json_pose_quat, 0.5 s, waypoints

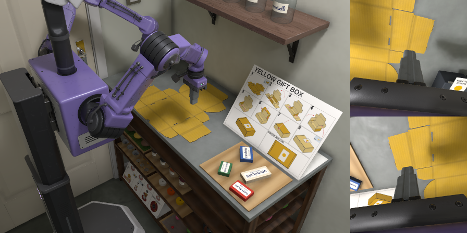R 493 -164 169, -1 0 -100, -1 100 0, 0. L 491 175 169, -1 0 -100, -1 100 0, 0. Base. Camera -228 -1040 980, 46 64 -62, 82 -58 1
{"right": {"position": [0.493, -0.164, 0.169], "rotation": [0.006, 0.006, -1.000, 0.001], "gripper": 0.000}, "left": {"position": [0.491, 0.175, 0.169], "rotation": [0.006, 0.006, -1.000, 0.001], "gripper": 0.000}, "base": [0.000, 0.000, 0.000]}

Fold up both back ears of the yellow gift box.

{"right": {"position": [0.578, -0.162, 0.069], "rotation": [0.000, 0.012, -1.000, -0.003]}, "left": {"position": [0.571, 0.190, 0.070], "rotation": [0.000, 0.010, -1.000, 0.000]}, "base": [0.000, 0.000, 0.001]}
